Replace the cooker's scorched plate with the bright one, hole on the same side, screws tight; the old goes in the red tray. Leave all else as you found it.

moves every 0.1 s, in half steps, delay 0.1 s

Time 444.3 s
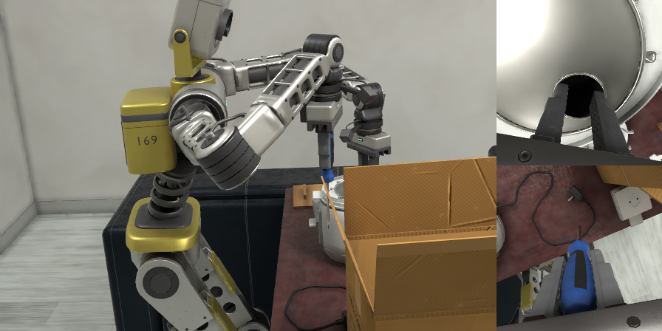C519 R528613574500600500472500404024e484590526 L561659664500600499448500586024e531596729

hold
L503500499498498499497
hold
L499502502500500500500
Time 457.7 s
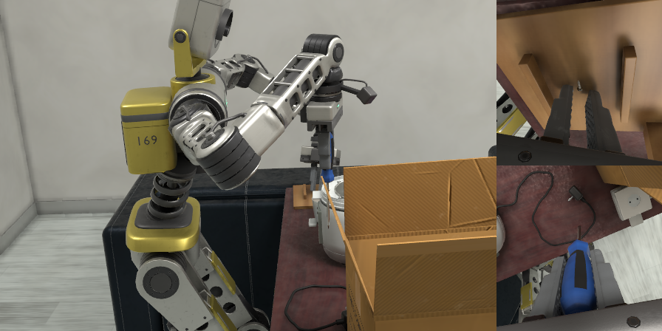C519 R528613574500600500472500404024e484590526 L535697750484592464592501461015e484607779

L503502499530472492500
L503502499530472492500
L501502498530472492500
L500502500530474492500
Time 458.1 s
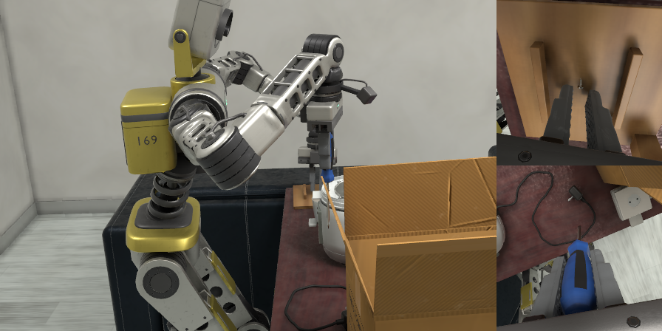C519 R528613574500600500472500404024e484590526 L535697750495599485598502483015e480605780

L500500500523480494500
L500500500516486497500
hold
hold
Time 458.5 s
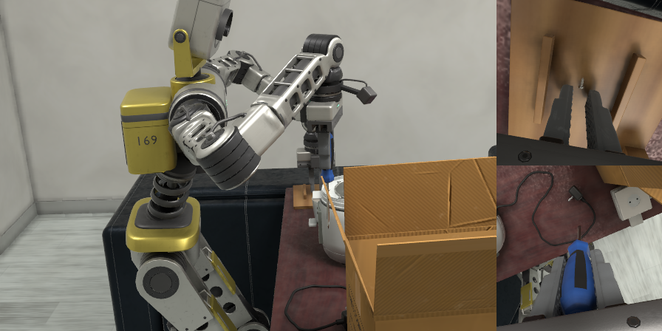C519 R528613574500600500472500404024e484590526 L535697750500600499600500495015e481605780

hold
L500504500500498500500
L500508500
L499508502500496500500
